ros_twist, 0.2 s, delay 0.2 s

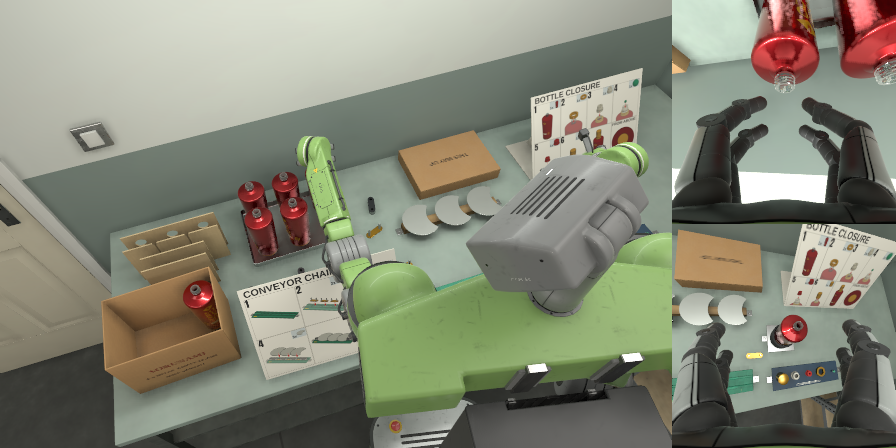R 554 -375 359, 64 -14 -75, 13 -95 29, 126, tips 18 -74 147, 18 74 147, -18 74 147, -18 -74 147. L 805 303 246, 67 1 -74, -1 100 0, 38, tips 18 27 147, 18 -27 147, -18 -27 146, -18 27 146. Base. Camera -209 272 1297, 58 -1 -82, -9 -99 -6

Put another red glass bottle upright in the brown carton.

right_twist: {linear: {x: 0.000, y: 0.000, z: 0.000}, angular: {x: 0.00, y: 0.00, z: 0.00}}
right_gripper: {position: 0.126}
right_thumb: {thumb_x: 0.000, thumb_y: 0.000, thumb_z: 0.000}
right_index: {index_x: 0.000, index_y: 0.000, index_z: 0.000}
right_middle: {middle_x: 0.000, middle_y: 0.000, middle_z: 0.000}
right_ring: {ring_x: 0.000, ring_y: 0.000, ring_z: 0.000}
left_twist: {linear: {x: 0.000, y: 0.000, z: 0.000}, angular: {x: 0.00, y: 0.00, z: 0.00}}
left_gripper: {position: 0.038}
left_thumb: {thumb_x: 0.000, thumb_y: 0.000, thumb_z: 0.000}
left_index: {index_x: 0.000, index_y: 0.000, index_z: 0.000}
left_middle: {middle_x: 0.000, middle_y: 0.000, middle_z: 0.000}
left_ring: {ring_x: 0.000, ring_y: 0.000, ring_z: 0.000}
cmd_vel: {linear: {x: 0.000, y: 0.000}, angular: {z: 0.00}}
